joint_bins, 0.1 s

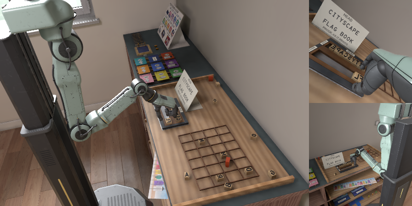R joints -14 -14 129 -9 -79 14, 459 82 895, 0 0 -100, 100 -2 0, 36, tips 19 18 149, 19 94 150, 8 52 86, -14 48 77. Torso joints 704. Base. Camera 280 -1024 1802, 9 81 -58, 98 -19 -12

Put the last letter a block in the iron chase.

140 129 132 138 124 106 77 128 128 128 128 126 128 128 128 128 128 128 129 128 128 128 128
